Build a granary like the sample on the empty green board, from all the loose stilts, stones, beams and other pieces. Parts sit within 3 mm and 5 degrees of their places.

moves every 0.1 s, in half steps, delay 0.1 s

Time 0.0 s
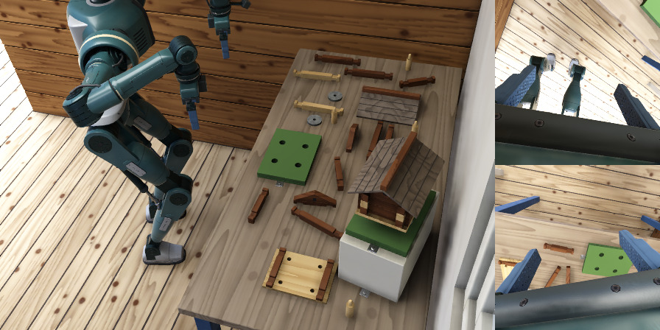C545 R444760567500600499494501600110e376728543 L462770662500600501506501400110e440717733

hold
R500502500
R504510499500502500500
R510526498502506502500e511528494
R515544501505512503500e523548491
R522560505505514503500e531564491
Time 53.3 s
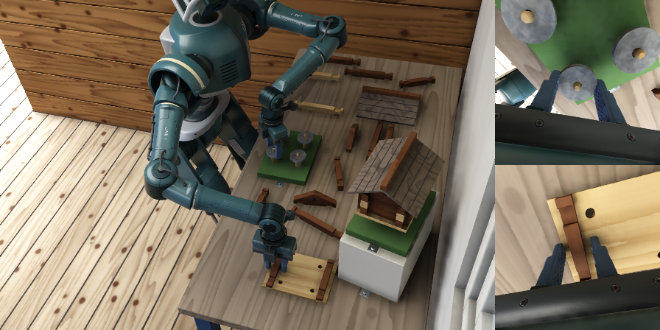C545 R495833481500600500593500464036e425760504 L498822586499600500543500410047e549747638

hold
hold
R500500500500500500464 L500500500500500500518
hold
hold
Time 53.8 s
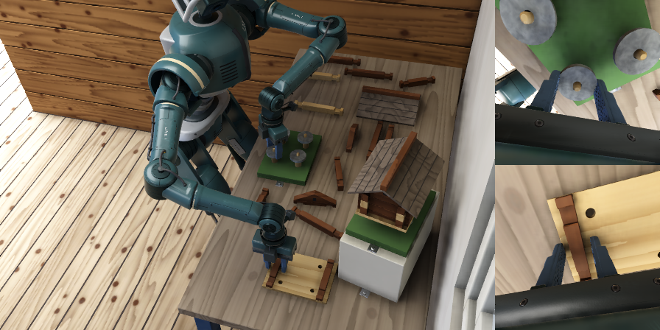C545 R495833481500600500593499464034e425760504 L498822586499600500543500410051e549747638

hold
hold
hold
R498490502500502500500 L500488502500502500500
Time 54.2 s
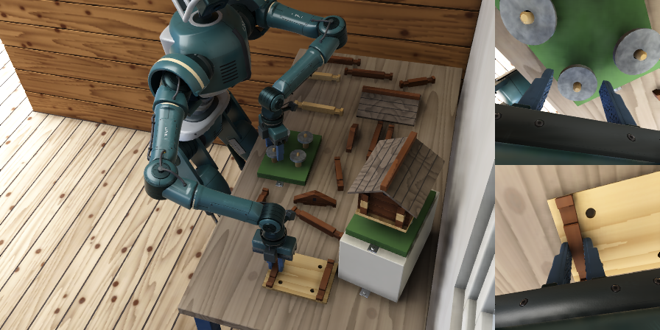C545 R495833481500600500593499464018e425760504 L498822586499600500543500410065e549747638

R497476507500506500500 L503466503
R495462522500514500500 L517452521500506498500
R488456550500522500500 L541450548500512498500
R487456570500530500500 L561460571500516500471
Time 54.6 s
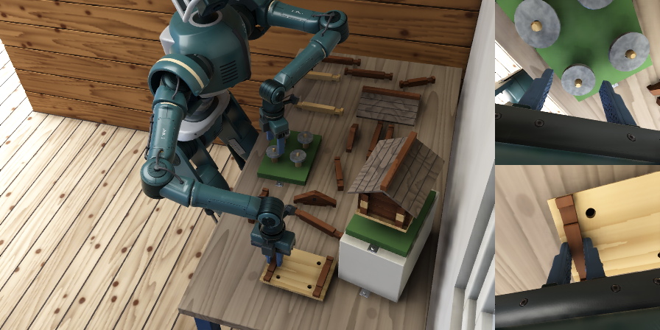C545 R494828485500600500590500457018e424759504 L500815589500600499540499408065e551744640

R489462580500532500500 L569474581502516502500
R492470586502534500500 L572484585502516500500e539480610
R495474587502534498500 L572492586502516500500e529480614
R497476587502534500500 L572496585500516500500
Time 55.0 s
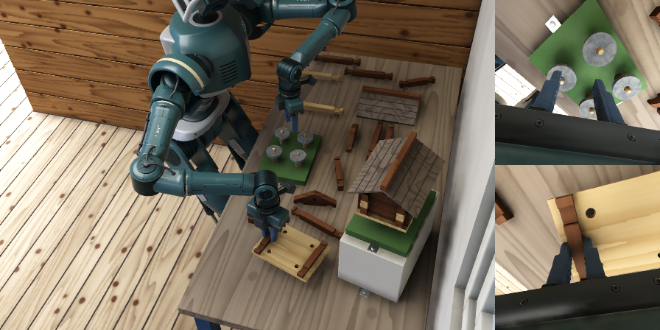C545 R491820501500600500578500437018e418756505 L514810606500600499529499404040e559739660

R499476588500534500500 L574500586502516500500
R503478587500534500500 L574502584502516500500
R505478589500534500500 L574504586502516500500
R509480588502532500500 L572504586500516500500
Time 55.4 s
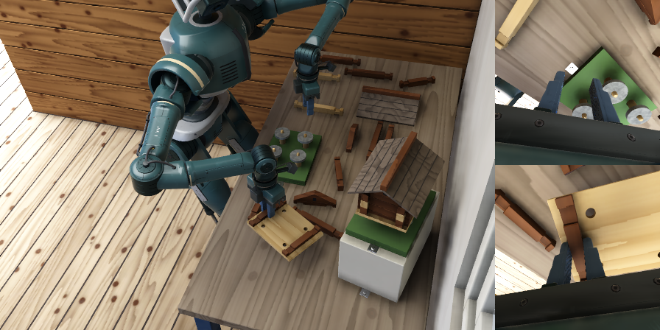C545 R491816520500600499560499420018e418756505 L529810624499600500518500402036e562738686

R511482588502532500500e538504496 L574506586500518498500
R511484588500534500500 L572508585502518498500
R511484588500534500500 L572508586502516500500
R515484587500534500500 L574508586502516500500e453510592
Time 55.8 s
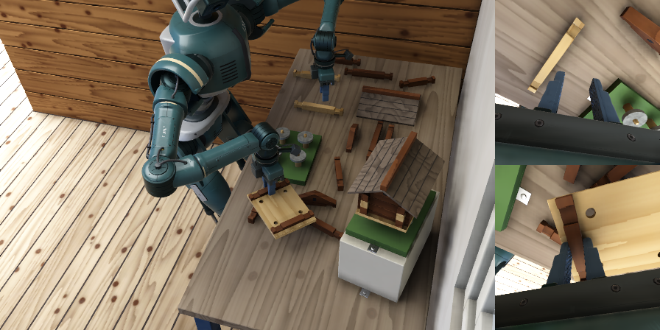C545 R493812538500600500540500408018e426757504 L544811641500600500506500400036e556740711

R517484588500534500500 L574510586502516500500e451508584
R519486586500534500500 L572510585502516498500e450510572
R523488585500534500500 L572512585500516498500e451514564
R525488585500534500500 L572512585500518500500e454514553
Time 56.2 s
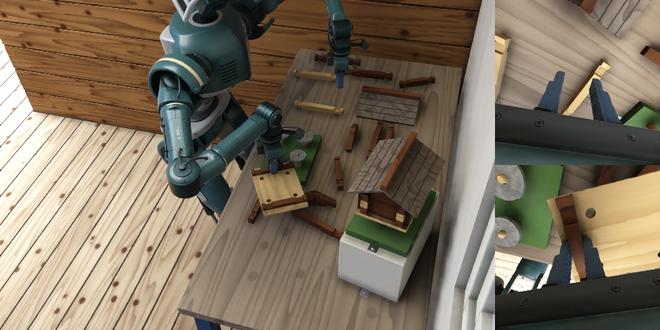C545 R497809556500600500516500401018e440761505 L559813659500600500494500400036e546742729

R527488584500532498500 L572512585502518500500e462512541
R529492584498534500500 L572514586502518500500e466512532
R533494583498534500500 L572512586502516498500e471508527
R534498581500534500500e590498548 L571514583500516498500e480504519
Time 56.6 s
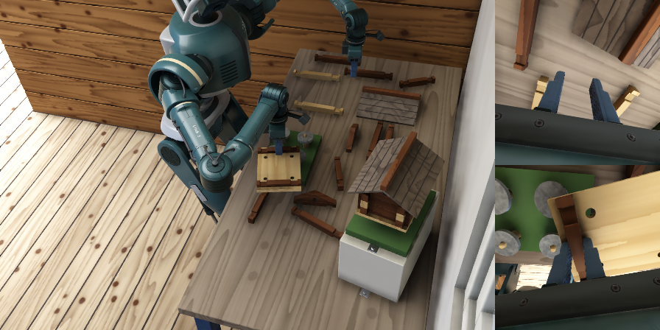C545 R503807574500600499491499400018e460764511 L574816677500600500482500402036e537745739

R537502576500532498500e584482549 L569516583500516498500
R535506564500528498500e567490543 L561518575502514500500
R529514547500522498500e547502539 L550518559502512500500
R518514527500514500500 L532512536502508498500
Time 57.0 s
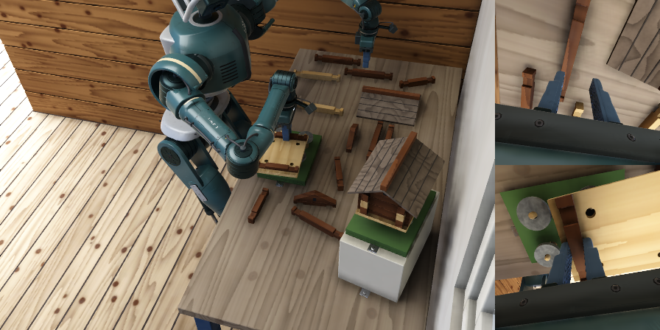C545 R510808589501600500470500405018e478763521 L588819693500600500472500404036e534746742

R508508510500506500500
L503500503
L500500500500500500500
hold
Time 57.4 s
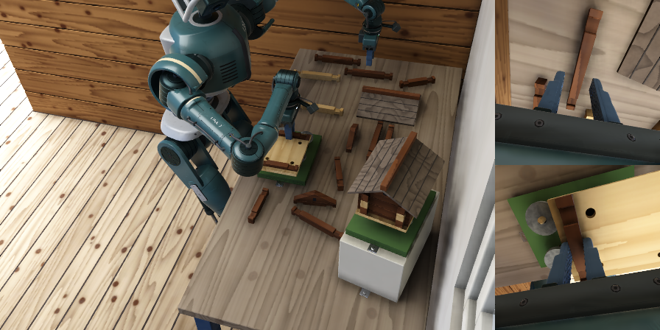C545 R512810591501600500466500406018e481764524 L591820697501600500469501405036e534746742

L500500500
R502500508 L500510498
R507500523 L499530494
R516502544 L497552495
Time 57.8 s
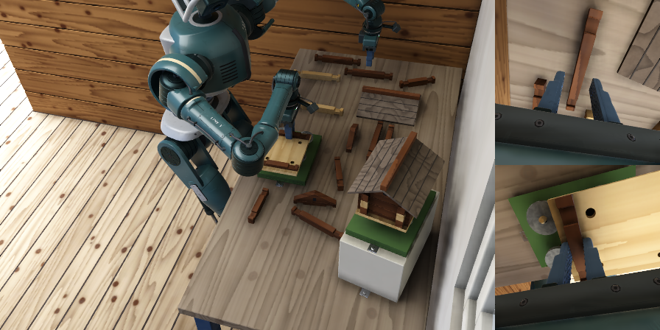C545 R512810592501600500466500406018e481764524 L591822696500600500469500405036e534746741

R524502564498502502500 L497566495500500502500
R523502569 L497562497
R519502557 L500548498
R512506534 L500528500
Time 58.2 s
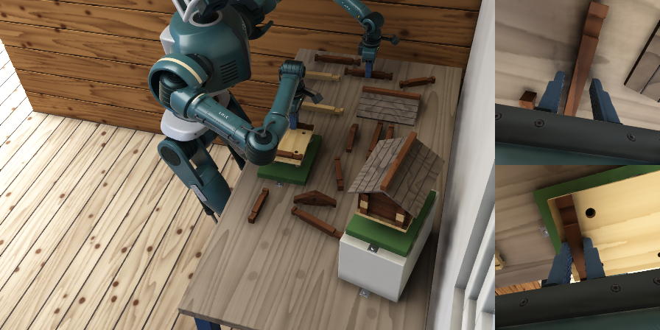C545 R517810605499600499465499406018e490765534 L590834695499600500469500405036e538748739

R505518513
R500526502
R500526500
R500518500
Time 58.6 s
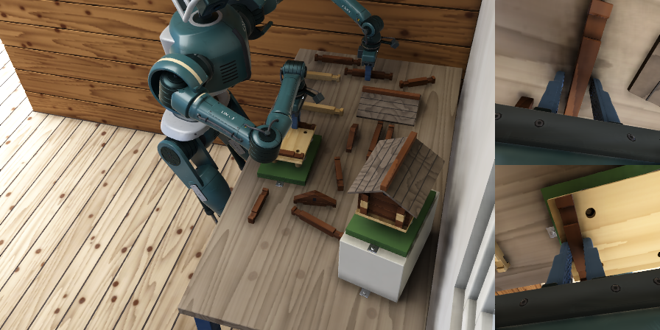C545 R518814608499600500465500406018e493767538 L590837695499600500469500405036e538749738

hold
R500502498
hold
hold
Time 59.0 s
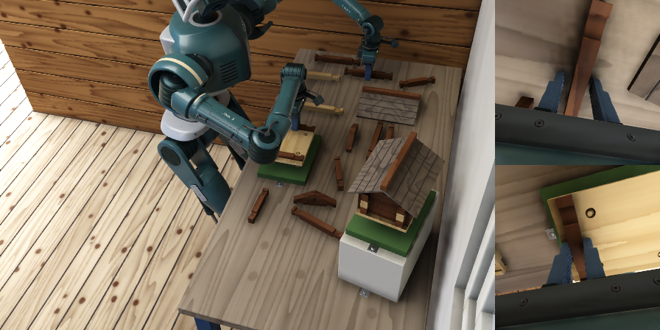C545 R518816608500600500465500406018e492768538 L590836695499600500469500405036e538748738

hold
R500502500500500500513 L500500500500500500464
hold
hold
hold
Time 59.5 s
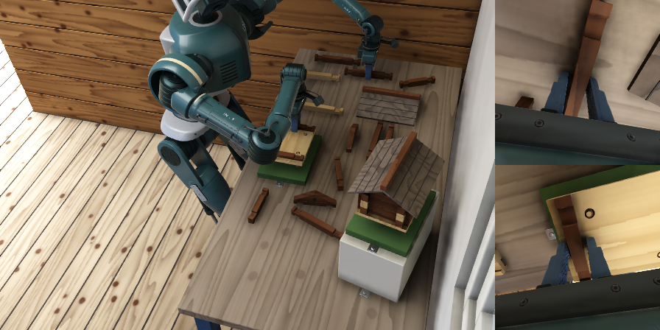C545 R518816608500600500465500406030e492768538 L590836695499600500469500405022e538748738

hold
hold
R500492500 L498488498500498500500
R500478500 L497466495500494500500
R502466489500502500500 L488442482500484500500
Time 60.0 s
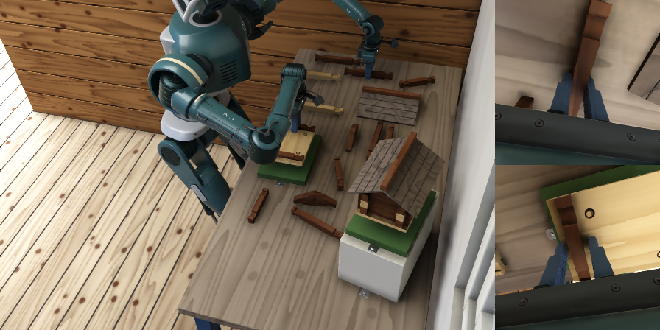C545 R518816608500600500465500406031e492768538 L590836695499600500470500405018e538748738

R501460469500506500500 L475426460500474500500
R504462446500508500505 L460426439500466500500
R505474431500508500500 L451438425500464502500
R508484423500508500500 L447452417500464502500
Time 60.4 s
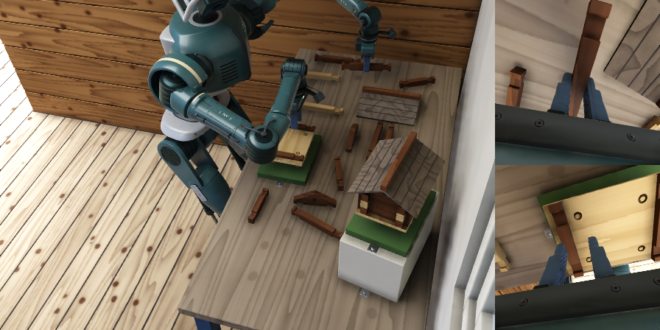C545 R518808602500600500462500408035e490764534 L585822688500600500486500401018e536747740

R509488418500508500500 L444462412498464502500e525484474
R508492416500508500500 L441468409498464500500e532480466
R508496416500510500500 L439472409500464500500e537480461
R509498418500510500500 L439476409500464502500e541480452
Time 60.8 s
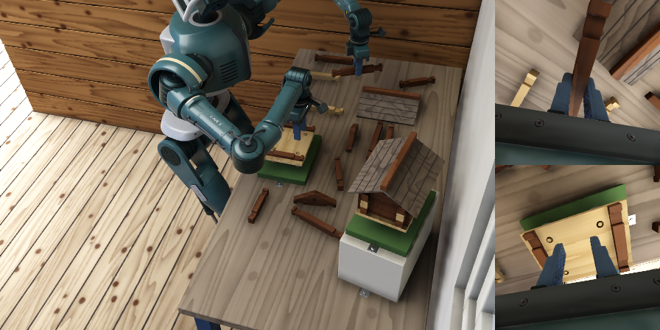C545 R520805585500600500457500410036e480762523 L574813670500600500512500401018e541744735

R509500418500510500500 L439478407498464502500
R507502419500508500500 L439482407498464500500
R507502419500508500500 L439484407500464500500
R509504418500508500500 L439488407500464502500
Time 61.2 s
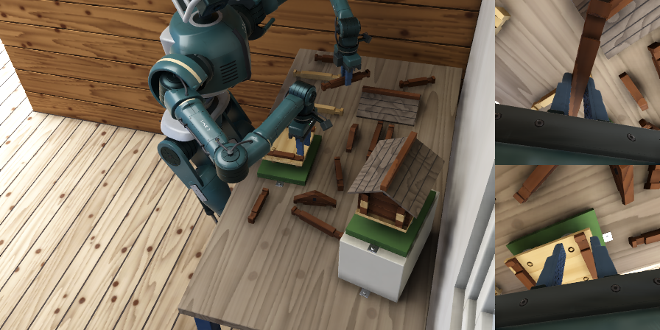C545 R521805568500600500451500413036e469761515 L561808651500600500537500407018e550740723

R509508418500510500500 L438488405498464500500
R508510416500510500500 L436490405498464500500e534480402
R506510417500508500500 L436490405500462500500e528478396
R509512418500508500500 L438492405500462500500e521482389
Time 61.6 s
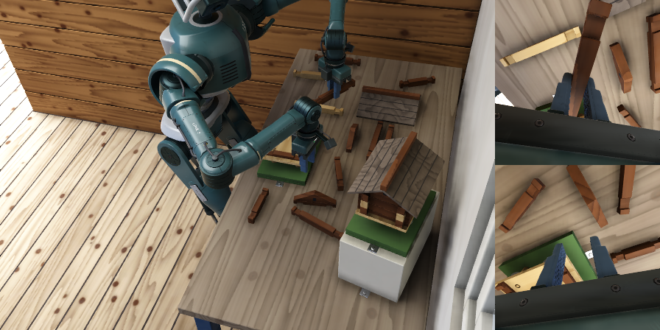C545 R523807551500600501445501416036e460760510 L548806631500600500559501420018e559736704

R509514420498508500500 L439496407498464500500
R507518421498510500500 L439498407498464500500
R507524421500510500500 L439500407498464500500
R506530425500508498500 L439502407500464500500
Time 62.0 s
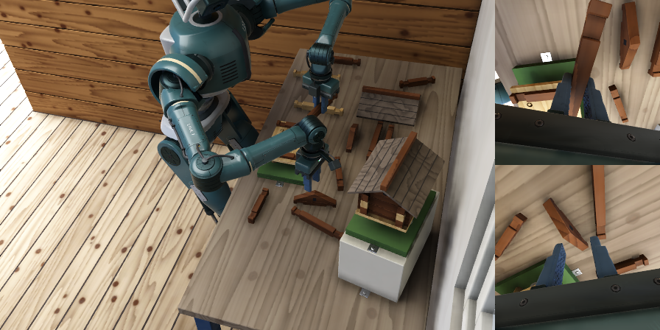C545 R524810534499600501440500420036e455760508 L536805612500600500579500438018e562734680

R506538433500508498500 L439508409500464502500
R504540452500508500500 L446514420498468500500e475504405
R504538471 L460522439498476500500
R502526489498502498500 L476520464498484500500
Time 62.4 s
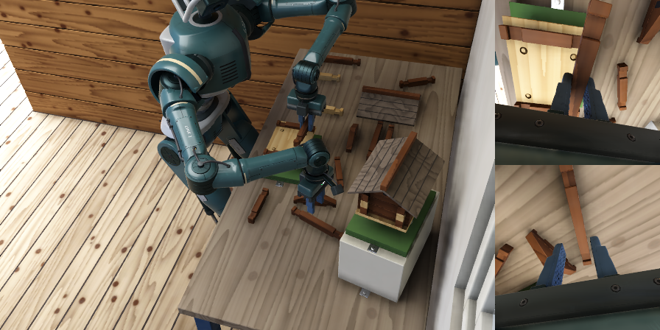C545 R525817520500600501435501424036e452762507 L523807593499600501592501460018e558735657

R502512498 L491510486
R500502500
hold
hold
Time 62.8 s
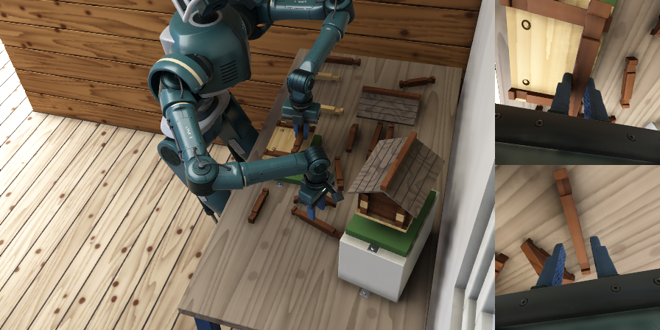C545 R526821518500600500434501424036e452763508 L520809588499600500594501466018e556736652

R502518500 L505508505502500500500
R502538502 L510516508
R502554502500500502500 L510524506
R502558502 L505528503
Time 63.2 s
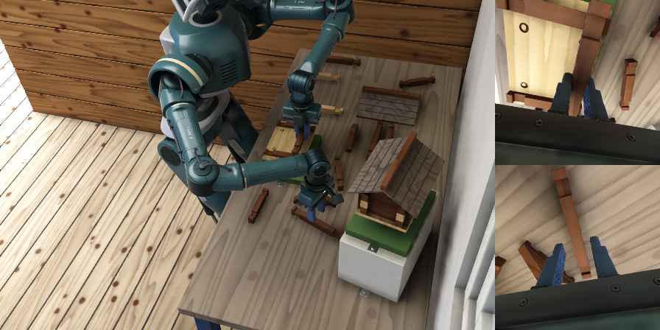C545 R526824518500600500434500425036e452764508 L521811589499600501594501466018e556737652

R502550502 L500530500500500498500
R500534500 L500526500
R500516500 L500516500
R500506500
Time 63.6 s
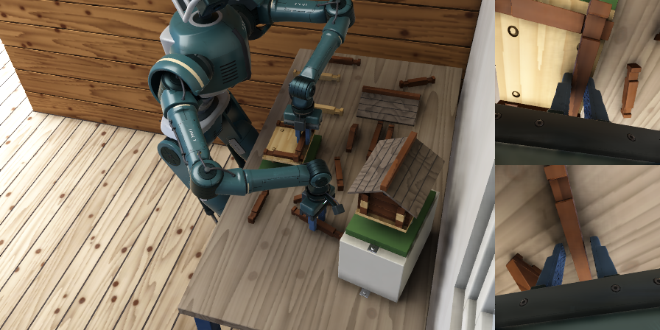C545 R526834518499600501434500425036e453768509 L522817590500600501594500466018e556740652

hold
hold
R500500500500500500464 L500502500500500500514
hold
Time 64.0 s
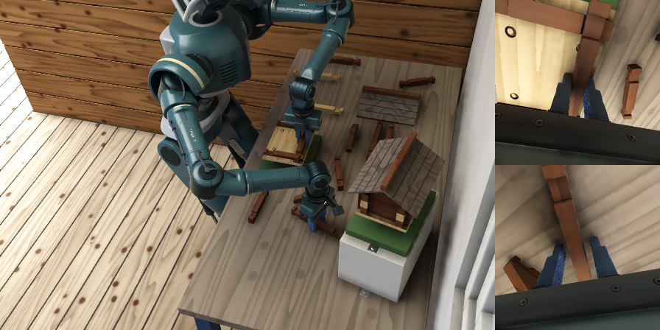C545 R526835518500600500434500425036e453769510 L522817590500600501594500466018e556740652

hold
hold
hold
hold
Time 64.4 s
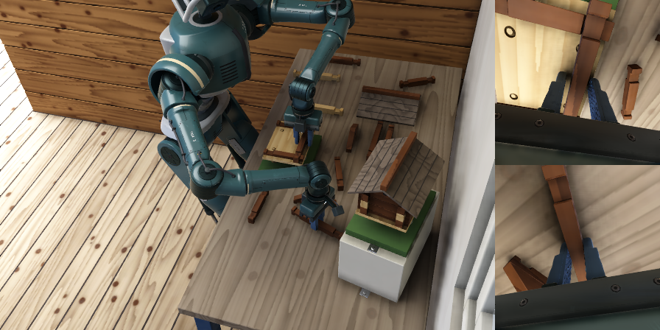C545 R526835518499600500434500425018e453769510 L522817590500600501594500466032e556740652

R500496500 L500498500
R500482500500494500500 L500486500
R500464502500488500500 L500472500
R498448509500478500500 L504458501
R494442518500468500500 L515452503
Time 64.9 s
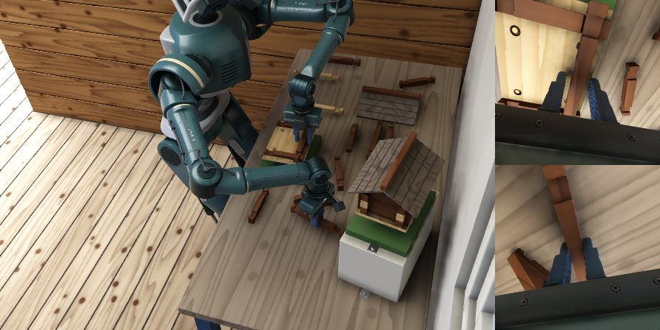C545 R526830519500600500439500421018e453767509 L522814590500600501594500466032e556739652

R490442527500462500500 L537458508
R487446536502462500500 L560472511500500500495
R487450542502462500500 L573486515
R484456549500462502500 L577496516
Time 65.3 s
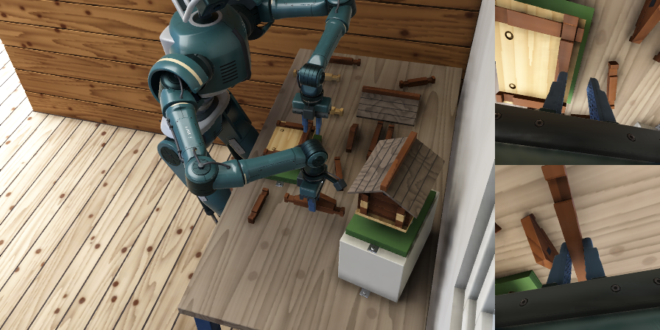C545 R524818525500600501462501407018e452763507 L531806591500600500594500466026e558735658

R483462553500462502500 L575504516
R482464557500462500500 L577506516
R482468557500462500500e506484499 L575508514
R480472560502462500500e508484500 L577510516
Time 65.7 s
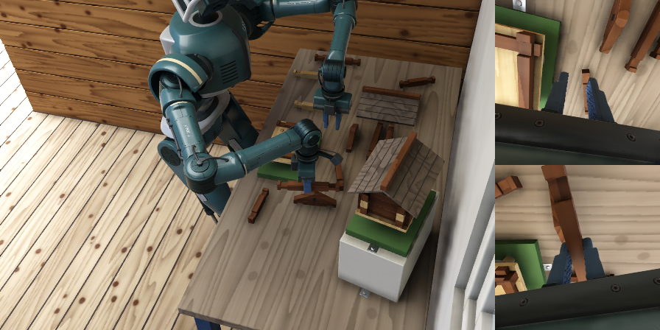C545 R521810536500600500489500401018e452760507 L547807595500600501594500466027e560736666

R480476560502462502500 L575512516
R480476560500460502500 L577512516
R479478562500460500500 L575516516500502500500
R479480562500462500500 L575516514
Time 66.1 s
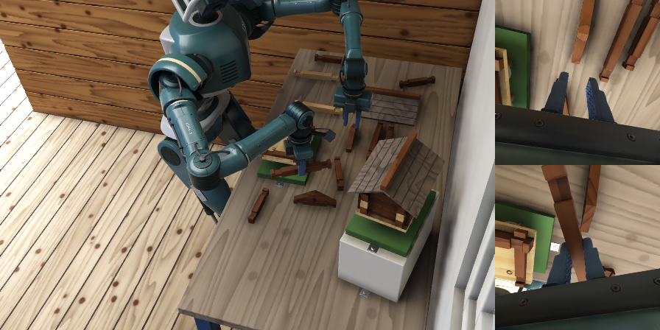C545 R516805548500600500518500402018e454757507 L562809598499600501594501466027e561739670

R479484562502464500500 L575518514
R479486562502462502500 L575520514
R479488564500462502500 L573522517e501510496
R479488564500462500500 L571524515
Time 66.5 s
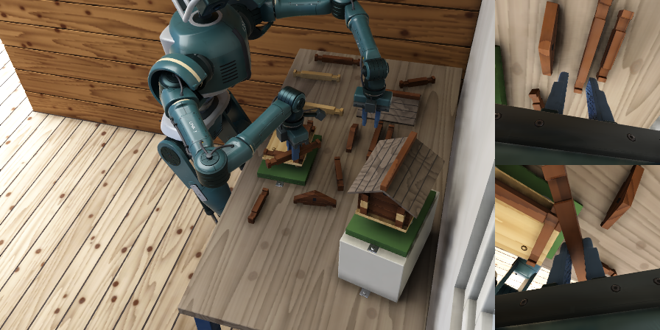C545 R512802561500600501544501410018e459757509 L578813601499600501594501465027e562742672

R477490564500462500500 L569528514
R479494564500462500500 L558532512
R479498564500462500500 L541528507
R479500564502462500500 L524526505
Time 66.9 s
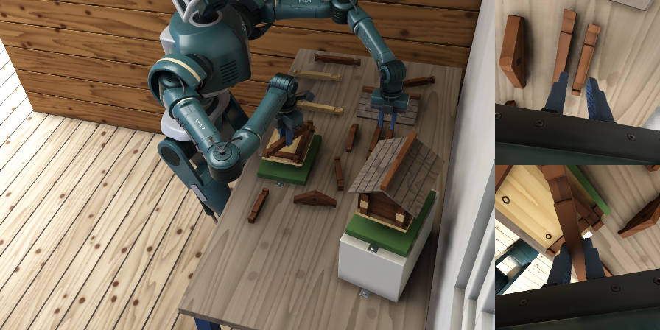C545 R508800575500600500567500426018e467757513 L591819604499600501594501466027e562746670

R477504564502462500500 L511516502
R479508562500462502500
R480518558500462502500
R483528553500462500500
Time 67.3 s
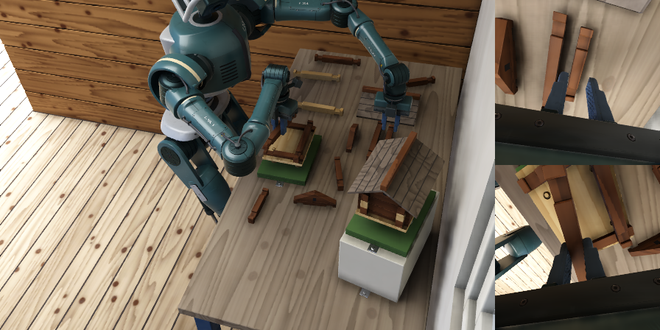C545 R503801588500600500585500447018e476758518 L593822604499600501594501465027e562748669

R488534538502468500500
R494530520502478500500
R497520507502488500500
hold
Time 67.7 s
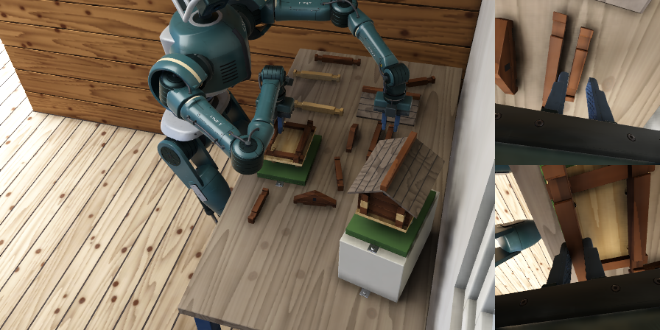C545 R501808595500600501594501465018e481762523 L593822604499600501594501465027e562748669

hold
hold
R498510500498500498500 L500518500500502500500
R498522500496500499500 L500538500
R498528500 L498556500
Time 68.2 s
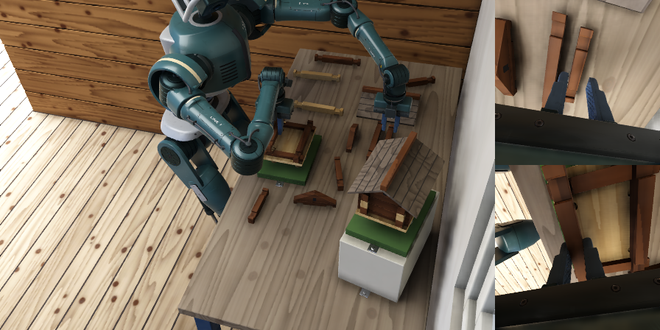C545 R501809595500600500594500466018e481763523 L593824604499600501594501465027e562749669

R500528498 L500558498
R500526498 L498550498
R500522500 L500534500
R500512500 L500518500
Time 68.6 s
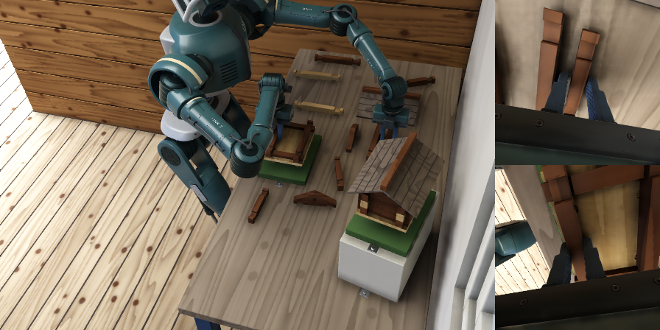C545 R501815595500600499594499466018e480766524 L592835604499600501594501465027e561755667

hold
L500500500
hold
R500500500500500500514 L500498500500500500474
hold
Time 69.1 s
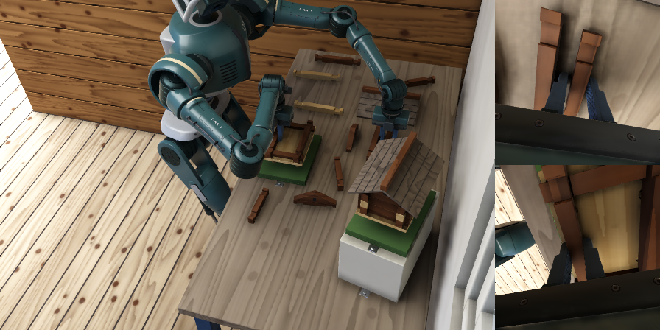C545 R501816595500600499594499466018e480766524 L592837604499600501594501465027e561756666

L500500500
hold
R500498500 L500498500
R500488500 L500482500500506500500
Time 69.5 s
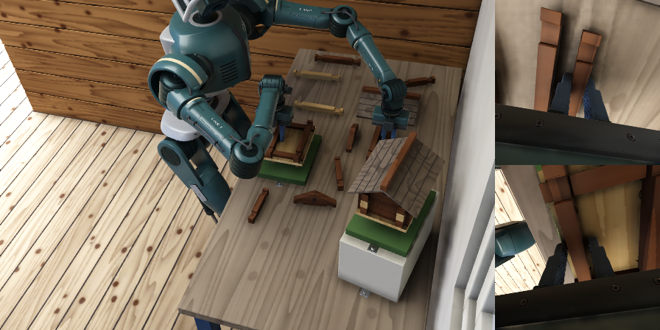C545 R501816595500600499594499466032e480766524 L592837604499600501594501465018e561756666

R500474500 L498460500500514500500
R499460496 L488440501500524500500
R495452489500502500500 L474432502500532500500
R489456468 L459432501500538500500
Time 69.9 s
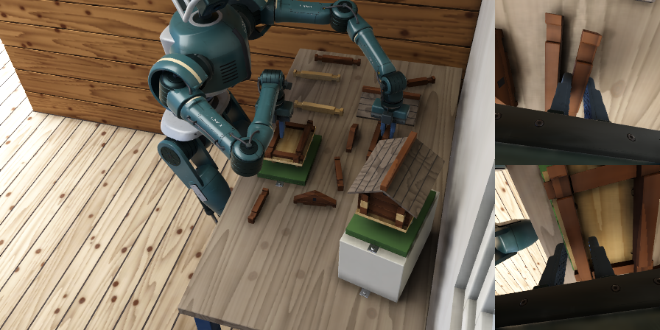C545 R501810594500600499594499466032e481764524 L591828604500600501588501453018e561752669

R484466448500502500505 L449440503500538502500
R480480435 L441450503500538502500
R479488431500502500500 L433454504500540502500
R476498429 L428462506500540502500
